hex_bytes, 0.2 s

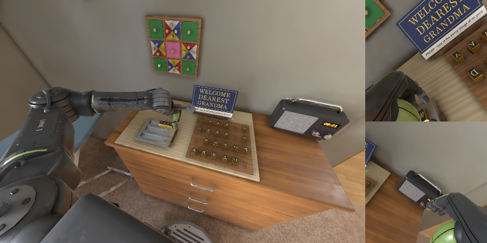R 446 182 176, 0 100 0, 40 0 92, 96, tips 15 -12 123, 21 106 124, 4 106 125, -13 107 122, -28 104 102. L -29 455 447, 0 100 -2, -28 -2 -96, 17, tips 15 -24 124, 15 -70 126, 6 -43 74, -10 -40 64, -22 -39 57. Base. Head 24 45. Camera 534, 0 71 71, 100 0 0

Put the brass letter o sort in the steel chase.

7FC800801800800800000800800800800800800800800800800800800800800800A6285E7FB800800800D2380080080080080080080080080080080080F809801815800800800800800
